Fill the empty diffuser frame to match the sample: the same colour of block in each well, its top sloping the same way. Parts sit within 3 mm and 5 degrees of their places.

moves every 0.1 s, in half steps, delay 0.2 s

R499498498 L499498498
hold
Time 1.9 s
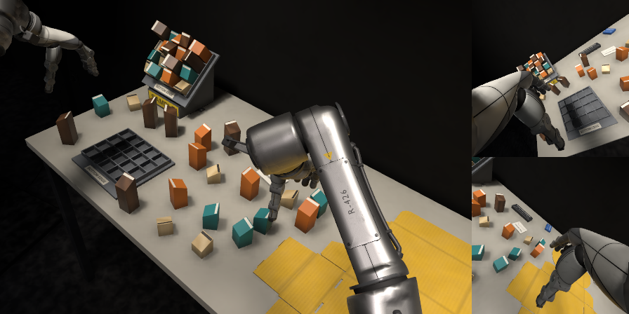C540 R532648392500600500560500580104t509490633i525612635m507613635r489613631e550624295 L407633470500600500440500420104t509510633i525388635m507387635r489387631e314625439

Lr499511501
Lr499545493
Li501500500r500563468
Lr501554444
Lr502525450
hold
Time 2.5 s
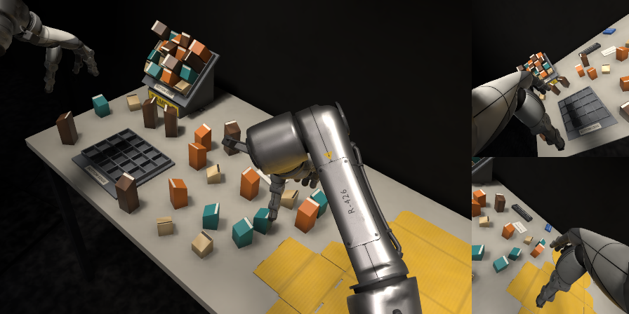C540 R532648392500600500560500580104t509490633i525612635m507613635r489613631e550624295 L407633470500600500440500420104t509510633i525388635m507387635r487444612e314625439

Lr500500492
Lt500498501i500501500r500499497
R502498489 L504494494t501494501i500504501m500504500
R508498474 L514486491500504500500t501491501i500507501m500507500
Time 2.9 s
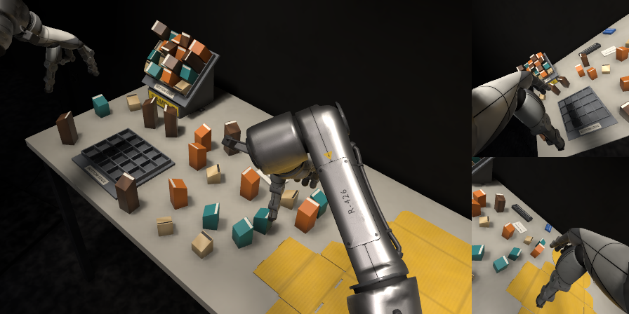C540 R532648392500600500560500580104t509490633i525612635m507613635r489613631e550624295 L407633470500600500440500420104t509510633i526388635m507387635r489457573e314625439

R520498449 L538494481500508500500t502490500i500510500m500510500
R531496419 L565516469500514500500t501493500i500511500m500511500
R541496397 L591540458502518499500i500509499m500511500
R546494382 L604556451502522499500t501498499i500509500m500511500
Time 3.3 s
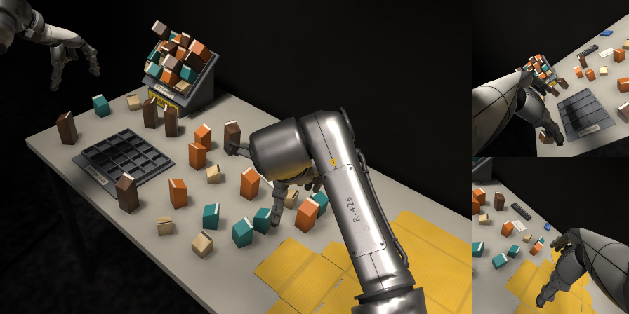C540 R535647384500600500560500580104t509490633i525612635m507613635r489613631e550623283 L412632468500600499437499422086t510499636i526398636m506396635r489456571e321627443

R546494382 L609568449500524500500t501494500i500510500m500511500
R542494388 L608576452499524498500t501491500i500506500m500510500
R530494416 L605580455501522497500t502490500i500505500m500505500
R519494445 L601584457501522497500t502490500i500504500m500503500
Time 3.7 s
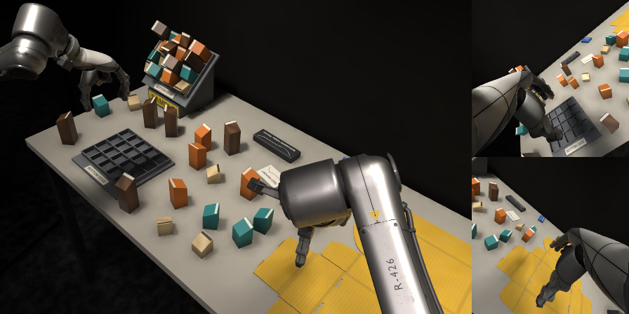C540 R544647361500600500560500580104t509490633i525612635m506613635r489613631e545615254 L435645458499600500425499433068t511494634i526410636m506410635r489456571e339637448

R509496471 L598590458499522498500t500496500i500504500m500503500
L596594460499520498500t501485498i499511499m500510498r500500497
R499498498 L587596464501518497500t500499500i500501500m500501500r500501500
L575594466501516497500t500495500i500502500m500501500
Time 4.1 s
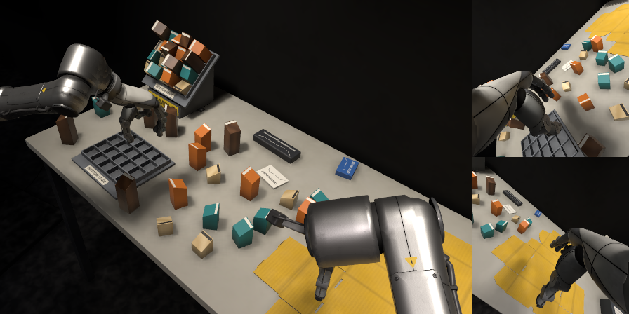C540 R548646350500600500560500580104t509490633i525612635m506613635r489613631e540609244 L456663449499600500416499446053t513485634i526415635m506416635r489456571e357650447

L551578476501512497500t499505500i501495500m500495501r500500502
L525556487
L505534496499502498500i500498500
hold
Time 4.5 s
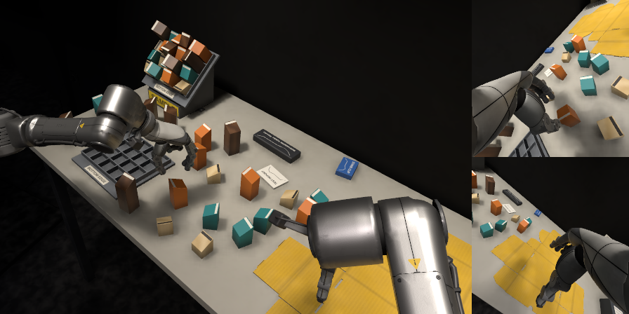C540 R549646350500600500560500580104t509490633i525612635m506613635r489613631e540609244 L471681442499600500410499455048t513481634i526417635m506417635r489457571e365660444

R497498499 L496502501
hold
hold
hold
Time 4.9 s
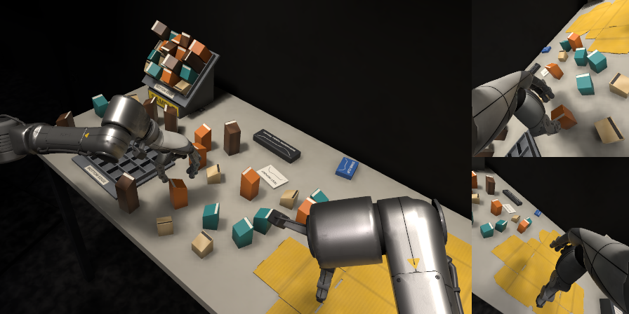C540 R548646350500600500560500580104t509490633i525612635m506613635r489613631e540609244 L472684442500600500410500456051t513483633i526416635m506416635r489456571e365662443

hold
hold
R495496498 L496496499
L494496500
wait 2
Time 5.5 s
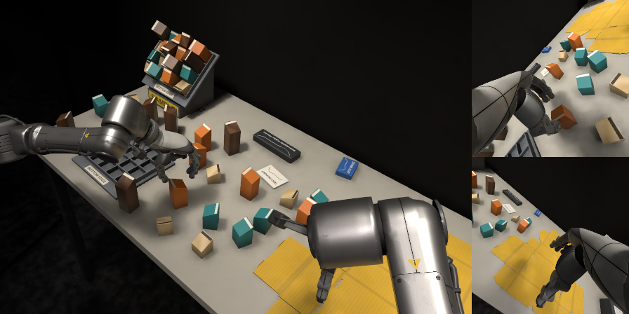C540 R548646350500600500560500580104t509490633i525612635m506613635r489613631e540609244 L471684442500600500410500456051t513483633i526416635m506416635r489456571e364662443

L498502501
L500526500t501496501i500504500m500504500
L501548502t501495501i500505500m500505500
R496498499 L499550503i500505500m500505500
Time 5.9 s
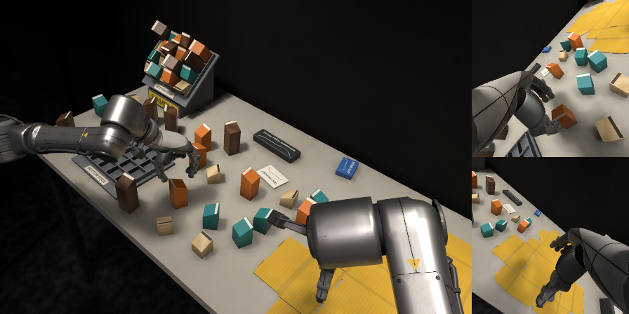C540 R548646350500600500560500580104t509490633i525612635m506613635r489613631e540609244 L471685442500600500410500456051t513483633i526416635m506416635r489456571e364663443

L498540501t501495500i500505500m500505500
L497522499t501495500i500505500m500505500
Li500505500m500505500
L497500499t500501500i500505500m500505500
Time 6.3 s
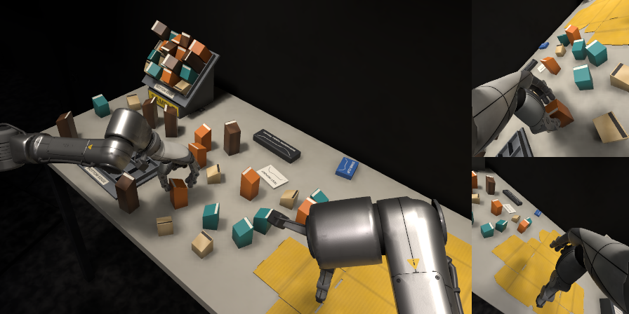C540 R548646350500600500560500580104t509490633i525612635m506613635r489613631e540609244 L472695443500600500410500456038t514477634i526422635m506422635r489456572e363667441

Lt501493498i500502499m500503499
Lt502478494i499507498m500507497r500500497
L496496501t504465489i498513496m500512495
L497484503500502500500t504465488i498516496m500516494r500500497
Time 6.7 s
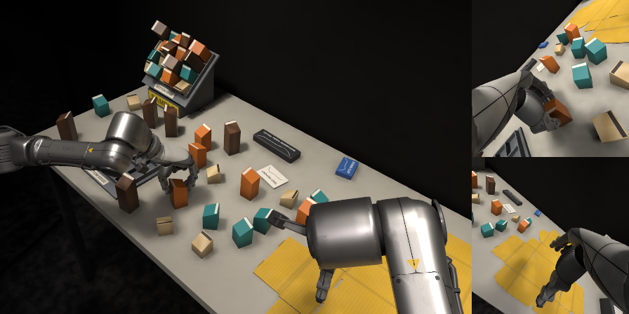C540 R548646350500600500560500580104t509490633i525612635m506613635r489613631e540609244 L472695443500600500410500456035t514476634i526425635m506426635r489456571e363668441

L493470509500508500500t503466488i498518495r500500497
L483456529500528500500t503466488m499517493r500500497
L472448554500548500500t503466488r500500497
L460452580500568500500t503466488r500499497
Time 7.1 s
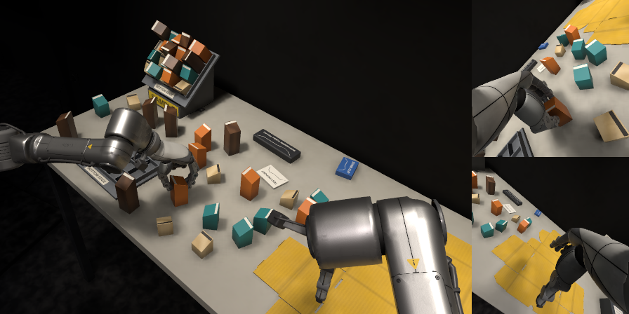C540 R548646350500600500560500580104t509490633i525612635m506613635r489613631e540609244 L471692444500600500408500461032t515473634i526425635m507425635r489456567e361663443

L452464595500582500500t503466488r500499497
L451476602499588498500t503466488r500499497
L451486602497588499500t503466488r500499497
L455498592497582499500t503466488
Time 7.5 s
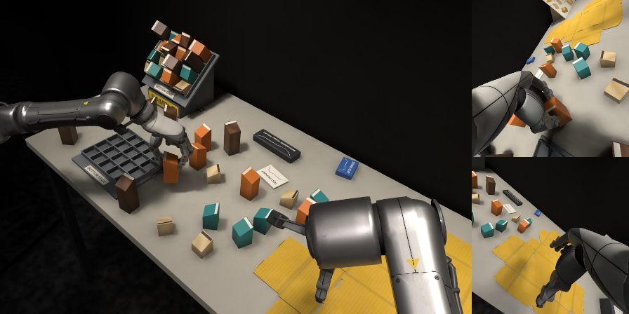C540 R548646350500600500560500580104t509490633i525612635m506613635r489613631e540609244 L463684461499600501401499512032t515473634i526425635m507425635r489455563e355648448

L462508579499572498500t503466488r500499498
L473514552500550500500t503466488r500499499
L484516527501528502500t503466488
L491510510501512502500t503466488
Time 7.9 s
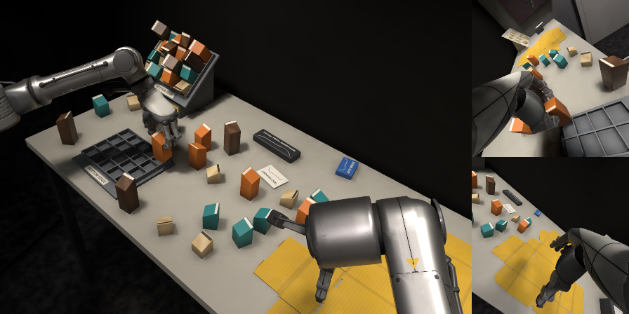C540 R548646350500600500560500580104t509490633i525612635m506613635r489613631e540609244 L455685480501600500422501562032t515473634i526425635m507425635r489454560e367642449

Lt503466488
L497498499t503466488
Lt503466488
Lt503466488
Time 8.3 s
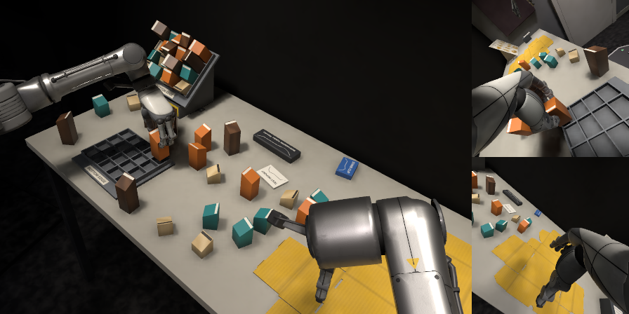C540 R548646350500600500560500580104t509490633i525612635m506613635r489613631e540609244 L453687482500600500427500569032t515473634i526425635m507425635r489454560e369642449

Lt503466488
Lt503466488
L499498498t503466488
Lt503466488
Lt503466488
Lt503466488
Lt503466488
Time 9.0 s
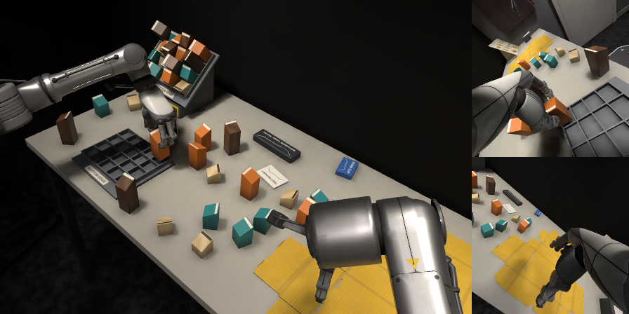C540 R548646350500600500560500580104t509490633i525612635m506613635r489613631e540609244 L454687482500600500427500569032t515473634i526425635m507425635r489454560e369642449

L495500498t503466488
L492506496498500501500t503466488
L492512496496500501500t503466488
L497514497t503466488
L497516499t503466488
L497516499t503466488
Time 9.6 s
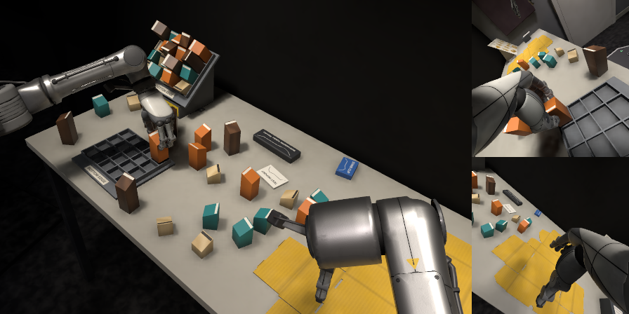C540 R548646350500600500560500580104t509490633i525612635m506613635r489613631e540609244 L453689482499600498427501569032t515473634i526425635m507425635r489454560e370643449

L497514499t503466488
L497512499t503466488
L497506499t503466488
Lt503466488
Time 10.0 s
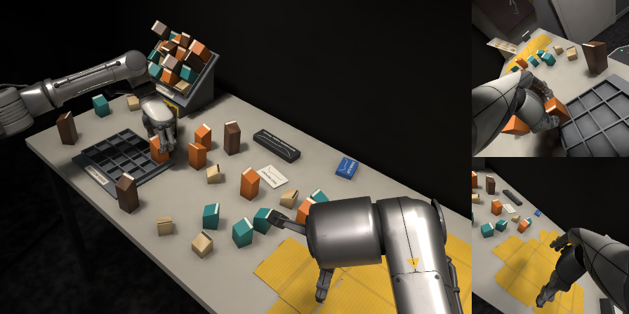C540 R548646350500600500560500580104t509490633i525612635m506613635r489613631e540609244 L453693482499600498427501569032t515473634i526425635m507425635r489454560e370645448

Lt503466488
Lt503466488
L497498499t503466488m499516494
Lt501482495i499509498m500508497
L497500499t500501500i500501500m500501500
Li500499500m500499500
hold
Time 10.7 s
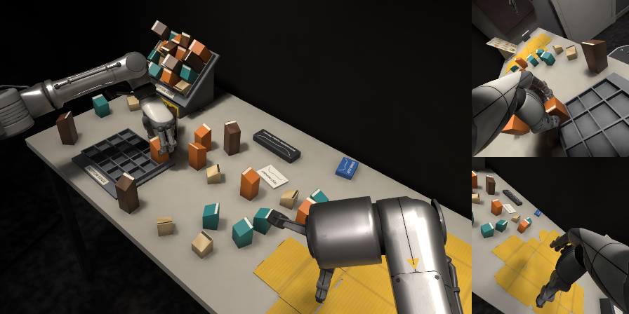C540 R548646350500600500560500580104t509490633i525612635m506613635r489613631e540609244 L453693482499600498427501569033t515474634i526425635m507425635r489454560e370645448

Lt500499500i500499500m500499500
L497498499t500500499i500499500m500499500
L497490499t499504500i500495500m500495500
L497476499t499508500i500491500m500492500r500502505
L501458496m500493500r500503507
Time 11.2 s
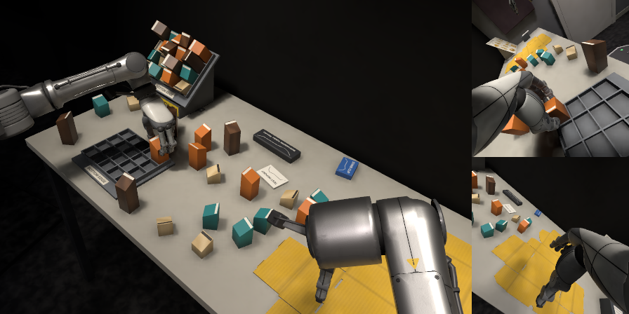C540 R548646350500600500560500580104t509490633i525612635m506613635r489613631e540609244 L453693482499600498427501569037t514477634i526423635m506423635r489454560e370645448

L504442492t499504500i500497500r501503507
L517442477499504498500r500501506
L540456450499508498500t500499500r500500504
L562474428500510500500
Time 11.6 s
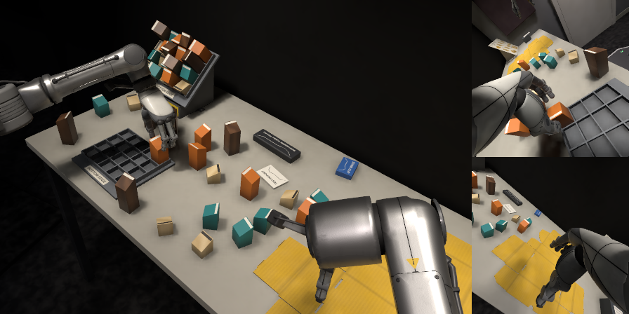C540 R548646350500600500560500580104t509490633i525612635m506613635r489613631e540609244 L454684481500600498427501569052t513484634i526415635m507415635r489457567e370641449

L576484412500512500500r500500502e551500493
L583490404500514500500r500500501e560500490
L584496401500514500500e564506484
L584500401501514497500e572508481
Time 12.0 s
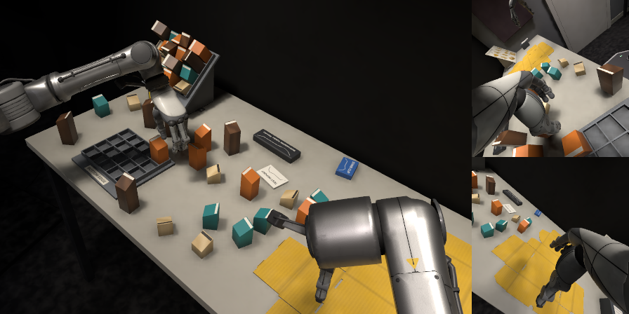C540 R548646350500600500560500580104t509490633i525612635m506613635r489613631e540609244 L468679465499600499433501575051t513483634i526416635m507415635r489457571e379641448

L583502404501514497500e572506477
L583506404499514498500
L583510404499514498500
L583514404501514497500
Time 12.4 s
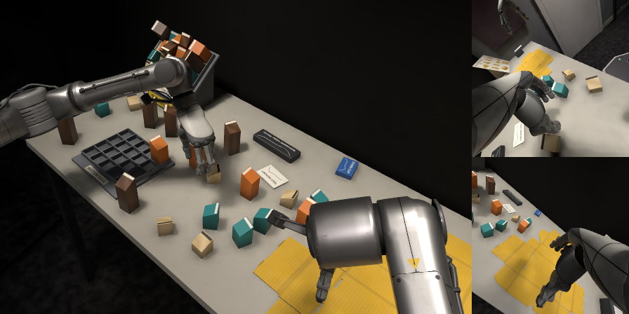C540 R548646350500600500560500580104t509490633i525612635m506613635r489613631e540609244 L486679444499600500442500581051t513483634i526416635m507415635r489457571e394642443

L582516402501514497500
L576522408501512497500
L569528419501510497500
L551528440499508498500e557502457
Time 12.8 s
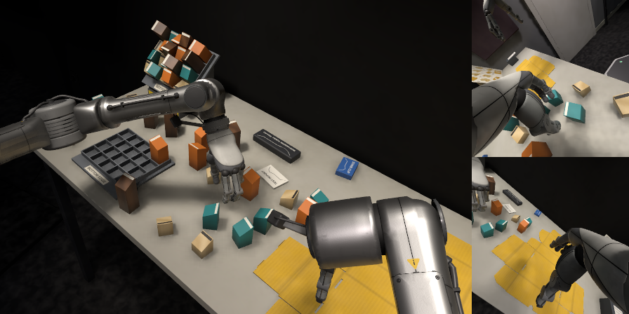C540 R548646350500600500560500580104t509490633i525612635m506613635r489613631e540609244 L505683423500600500450500587051t513483634i526416635m507415635r489457571e412644434

L529526462499506498500
L509518484
hold
hold
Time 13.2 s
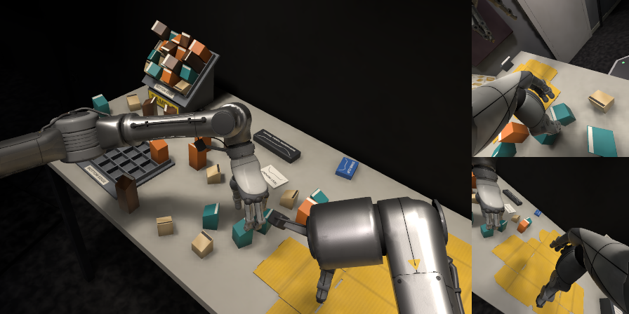C540 R548646350500600500560500580104t509490633i525612635m506613635r489613631e540609244 L515689412500600500455500589051t513483634i526416635m507415635r489457571e420645427

hold
hold
L498522501t501497500i500503500m500503500
L498546501501500502500t501495500i500505500m500505500
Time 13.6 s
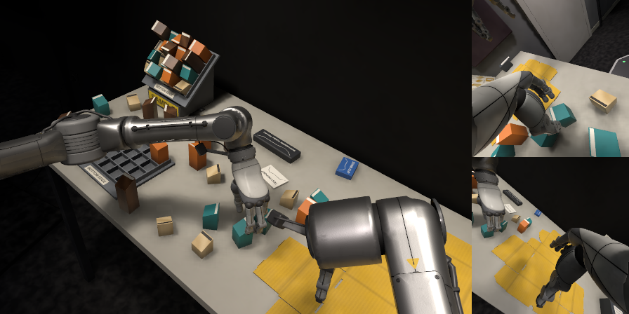C540 R548646350500600500560500580104t509490633i525612635m506613635r489613631e540609244 L515689412500600500455500589051t513483634i526416635m507415635r489457571e420645427

L496550501i500505500
L496536501t501496500i500505500m500505500
L497518499t501496500i500505500m500505500
Li500505500m500505500
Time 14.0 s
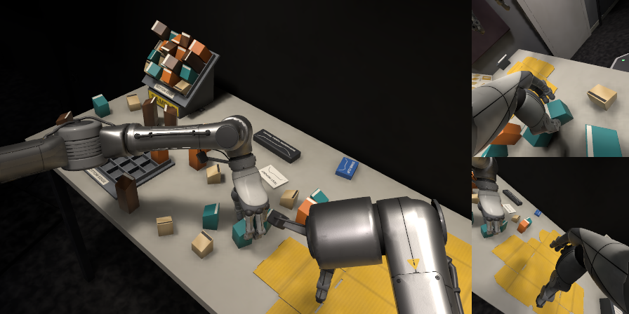C540 R548646350500600500560500580104t509490633i525612635m506613635r489613631e540609244 L515698412499600500455500589042t514478634i526421635m506420635r489457571e421649425

Lt501497500i500505500m500505500
L496498499t500501500i499500500m500505500
Lt501488498i499505499m500505499r500500499
L496496499t502474493i498511497m500510496r500500497
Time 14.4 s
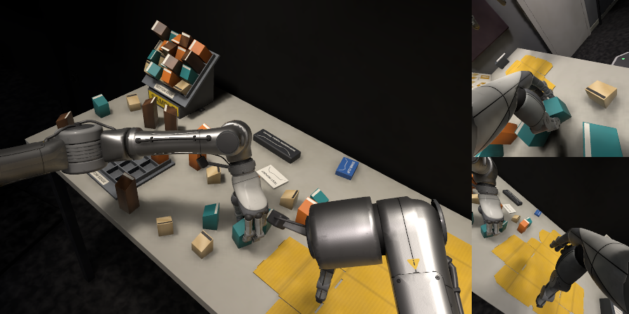C540 R548646350500600500560500580104t509490633i525612635m506613635r489613631e540609244 L515700412499600500455500589035t514477634i526425636m507425635r489457571e421650425

L497484499t504463488i498517495m500514494
L497464499t503466488m499515493r500500497
L494436502t503465488i498519494m499517493r500500497
L484414508502498499500t503466488r500500497
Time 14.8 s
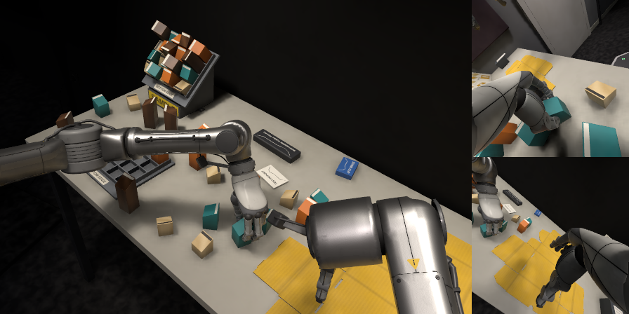C540 R548646350500600500560500580104t509490633i525612635m506613635r489613631e540609244 L515698412499600500455500589032t515474634i525426635m507426635r489457569e420649426

L460414524500494500500t503466488r500500497e466462537
L433426544500492500500t503465488r500499497
L410448563500490500500t503465488r500499497
L396466574498486501500t503465488r500499497
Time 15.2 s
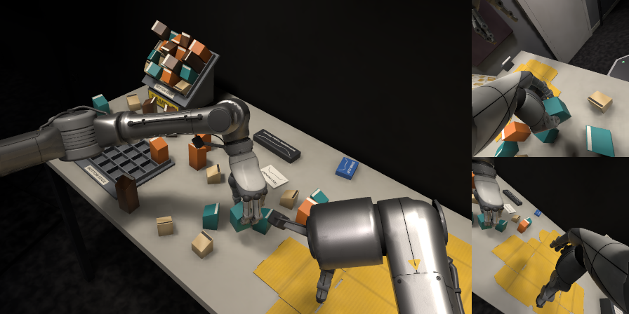C540 R548646350500600500560500580104t509490633i525612635m506613635r489613631e540609244 L510682416500600501453499588032t515474634i525426635m507426635r489457565e412642434

L390484578498486501500t503465488r500499498
L389496576498486501500t503465488r500499498e391506540
L389506576498486501500t503465488r500498499
L389510577499486503500t503465488
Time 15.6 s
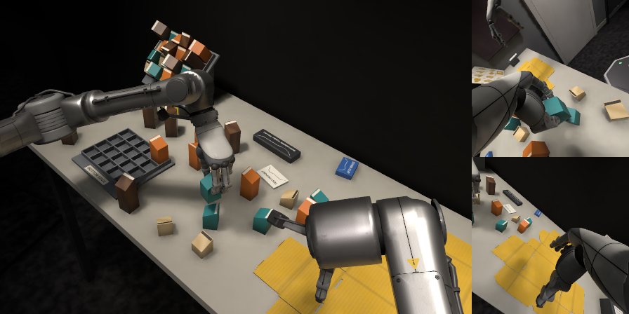C540 R548646350500600500560500580104t509490633i525612635m506613635r489613631e540609244 L488675431501600501445499583032t515474634i525426635m507426635r489455561e389643445

L388518579499486503500t503465488
L390522578499486503500t503465488
L391530576498486501500t503465488
L392534573500486500500t503465488
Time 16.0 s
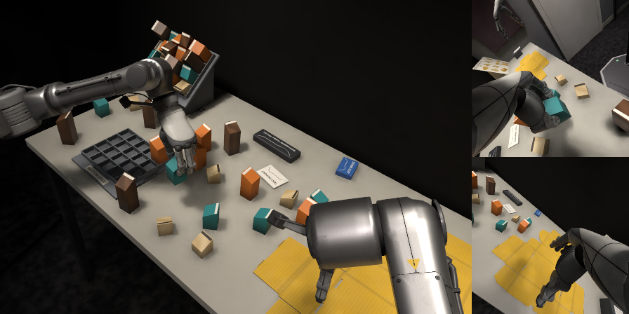C540 R548646350500600500560500580104t509490633i525612635m506613635r489613631e540609244 L466678448500600501436500577032t515474634i525426635m507426635r489454561e367645448

L403538567501488502500t503465488e422504495
L418540556501490502500t503465488
L445536538501492502500t503465488
L470528519t503465488
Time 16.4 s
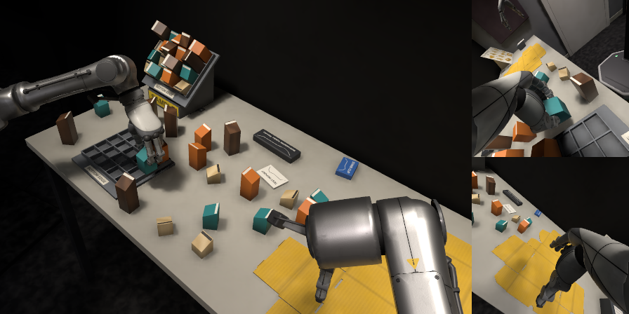C540 R548646350500600500560500580104t509490633i525612635m506613635r489613631e540609244 L445686463500600500429500570032t515474634i525426635m507426635r489454561e349647448

L487516506t503465488
L496504499500500500500t503465488
Lt503465488
L499498498t503465488
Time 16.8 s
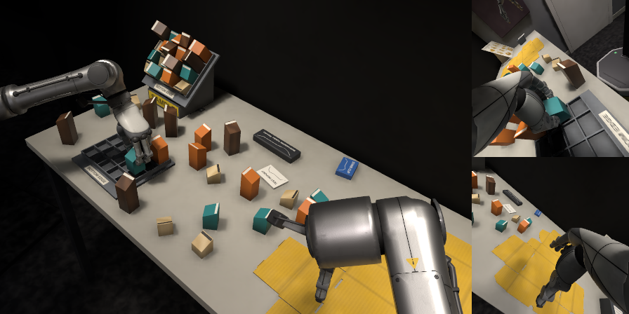C540 R548646350500600500560500580104t509490633i525612635m506613635r489613631e540609244 L439691467500600500427500568032t515474634i525426635m507426635r489454561e346648447

Lt503465488
L500504500499500503500t503465488i498518495
L501510497497502503500t503465488
L501514497t503465488
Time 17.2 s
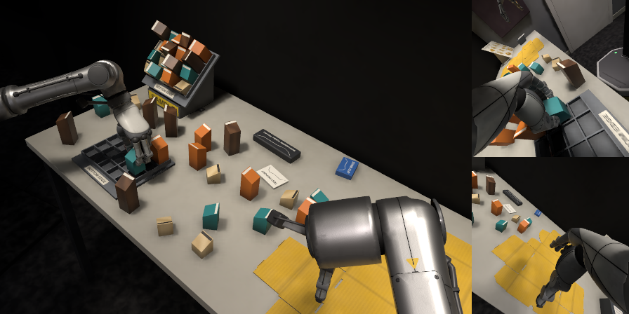C540 R548646350500600500560500580104t509490633i525612635m506613635r489613631e540609244 L439692467499600500427499568032t515474634i525426635m507426635r489454561e347648447

L499514498t502465487
L497514499t502465487
L497516499t502465487
L497514499t502466487
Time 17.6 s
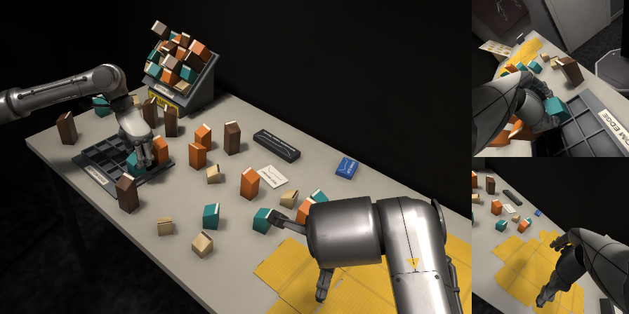C540 R548646350500600500560500580104t509490633i525612635m506613635r489613631e540609244 L439695467498600499428500569032t515474634i525426635m507426635r489454561e348650447

L499510498t502466487
Lt502466487
Lt502466488
L497498499t502466488
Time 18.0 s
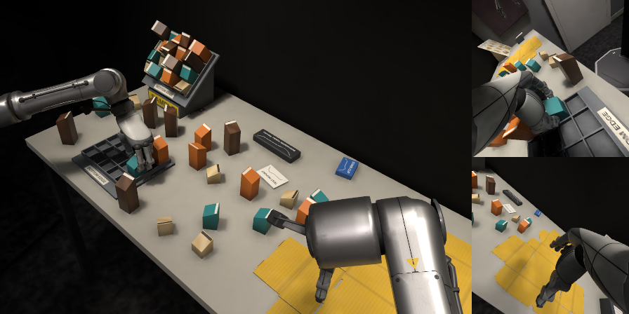C540 R548646350500600500560500580104t509490633i525612635m506613635r489613631e540609244 L439697467498600499428500569032t515474634i526426635m507426635r489454561e348651446

Lt502466488
Lt501474492i499514496m500513495
L497500499t500491498i500505499m500505499
Lt500501500i500499500m499500500
Lm499499500
